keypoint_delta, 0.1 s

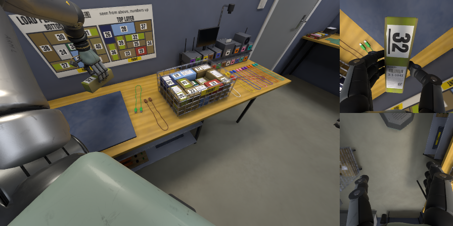R 452 220 113, 0 100 0, -54 0 84, 126, tips 0 -75 145, 23 74 147, 0 74 147, -23 74 147. L -400 375 597, 0 100 0, -92 0 38, 44, tips 0 31 144, 23 -30 146, 0 -30 146, -23 -30 147. Base. Head 29 49. Camera 615, 0 75 66, 100 0 0

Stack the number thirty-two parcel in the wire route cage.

R500500500i500500500m500500500r500500500 L500500500514499494487499505t500487497i500508498m500508499r500508499 B500500499
